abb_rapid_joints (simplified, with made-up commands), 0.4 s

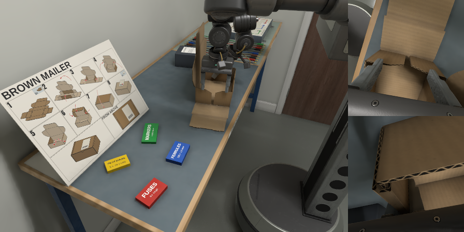R joints 90 0 -125 107 -63 -40 13, 504 -50 33, 51 3 -86, -7 100 0, 10. L joints 95 21 -114 109 -68 -2 92, 465 158 86, 0 0 -100, 100 9 0, 81. Torso joints 813. Base. Camera 339 984 566, 27 -75 -60, -94 -33 -1
T_ROB_R: MoveAbsJ [89.5,0.1,-124.5,106.6,-63.4,-39.9,12.7], v10, fine, tool0;
T_ROB_R: g_MoveTo 10.2;
T_ROB_L: MoveAbsJ [95.2,21.2,-113.7,109.1,-68.1,-1.9,91.8], v10, fine, tool0;
T_ROB_L: g_MoveTo 81.5;
Set_torso [812.6];
Set_base [0.0,0.0,0.0];

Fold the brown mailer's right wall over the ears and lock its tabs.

T_ROB_R: MoveAbsJ [88.7,-0.5,-125.8,106.4,-63.0,-43.0,12.4], v20, fine, tool0;
T_ROB_R: g_MoveTo 7.0;
T_ROB_L: MoveAbsJ [97.0,23.3,-113.7,113.0,-68.5,-1.6,87.3], v40, fine, tool0;
T_ROB_L: g_MoveTo 41.1;
Set_torso [810.9];
